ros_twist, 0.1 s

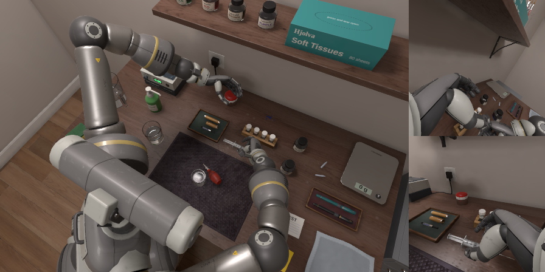R 647 239 69, -45 44 -78, 70 71 0, 21, tips 13 16 105, 13 64 105, 5 37 61, -8 34 54, -19 34 48. L 634 336 275, 29 -83 -48, -94 -33 0, 45, tips 12 -11 104, 18 -68 105, 4 -68 105, -10 -69 102, -23 -70 92. Camera 437 -154 985, 7 46 -88, 96 -26 -6

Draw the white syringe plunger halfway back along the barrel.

right_twist: {linear: {x: -0.051, y: -0.174, z: 0.149}, angular: {x: 0.23, y: 0.20, z: -0.43}}
right_gripper: {position: 0.036}
right_thumb: {thumb_x: -0.004, thumb_y: -0.028, thumb_z: 0.001}
right_index: {index_x: -0.002, index_y: 0.019, index_z: 0.003}
right_middle: {middle_x: 0.000, middle_y: 0.000, middle_z: 0.000}
right_ring: {ring_x: 0.000, ring_y: 0.004, ring_z: 0.019}
right_little: {little_x: 0.009, little_y: -0.010, little_z: 0.024}
left_twist: {linear: {x: 0.000, y: 0.000, z: 0.000}, angular: {x: 0.00, y: 0.00, z: 0.00}}
left_gripper: {position: 0.045}
left_thumb: {thumb_x: 0.000, thumb_y: 0.000, thumb_z: 0.000}
left_index: {index_x: 0.000, index_y: 0.000, index_z: 0.000}
left_middle: {middle_x: 0.000, middle_y: 0.000, middle_z: 0.000}
left_ring: {ring_x: 0.000, ring_y: 0.000, ring_z: 0.000}
left_little: {little_x: 0.000, little_y: 0.000, little_z: 0.000}
